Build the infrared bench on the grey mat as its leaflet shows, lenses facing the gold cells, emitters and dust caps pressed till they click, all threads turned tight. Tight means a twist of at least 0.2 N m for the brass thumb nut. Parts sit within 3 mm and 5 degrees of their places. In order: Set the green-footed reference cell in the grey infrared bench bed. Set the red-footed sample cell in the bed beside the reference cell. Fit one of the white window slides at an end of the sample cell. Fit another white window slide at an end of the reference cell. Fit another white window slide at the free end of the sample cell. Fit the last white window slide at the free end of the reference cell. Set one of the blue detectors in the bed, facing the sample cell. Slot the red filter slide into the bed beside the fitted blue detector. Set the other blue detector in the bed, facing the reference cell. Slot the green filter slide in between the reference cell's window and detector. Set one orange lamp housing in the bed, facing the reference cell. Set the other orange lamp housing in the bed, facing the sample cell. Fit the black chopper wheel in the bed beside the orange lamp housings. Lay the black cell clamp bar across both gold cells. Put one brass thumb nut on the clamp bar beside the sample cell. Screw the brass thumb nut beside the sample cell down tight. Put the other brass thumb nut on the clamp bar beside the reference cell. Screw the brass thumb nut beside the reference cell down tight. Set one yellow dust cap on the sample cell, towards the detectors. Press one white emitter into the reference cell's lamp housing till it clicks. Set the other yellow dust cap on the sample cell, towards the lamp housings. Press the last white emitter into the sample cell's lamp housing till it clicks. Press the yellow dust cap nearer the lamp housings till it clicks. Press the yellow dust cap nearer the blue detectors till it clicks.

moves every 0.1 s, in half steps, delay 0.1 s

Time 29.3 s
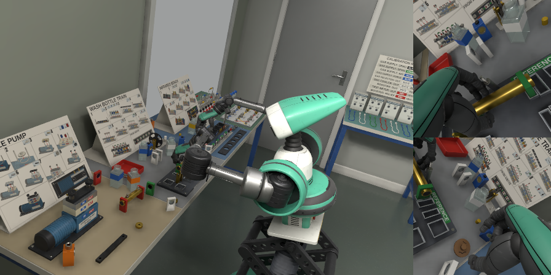C525 R527685668500600500401500485028t515517625i515576626m506544574r490541566l479539560e634647672 L506704612506600504592496462031t515476624i524431625m506430625r490459564l478460557e515646515

R500496494 L501440498r500500502
R495486474500498500500 L497428495r500500502l500500501
R489480447 L492436485
R481480417500496500500 L475452459l501500501
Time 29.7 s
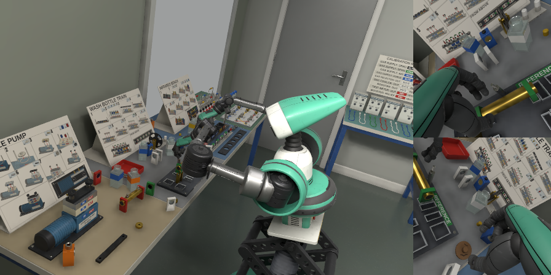C525 R526682662500600500401500484028t515517625i515576626m506544574r490541566l479539560e632647672 L505691611506600504592496462031t515476624i524431625m506430625r490460566l478460558e515642513

R477484395500494500500 L458466431
R475488384500494500500e459486496 L442478407498500501500
R475492382500494500500e450484493 L437484397l500501501
R475496382500492500500e447482490 L436488393498502501500e505498399
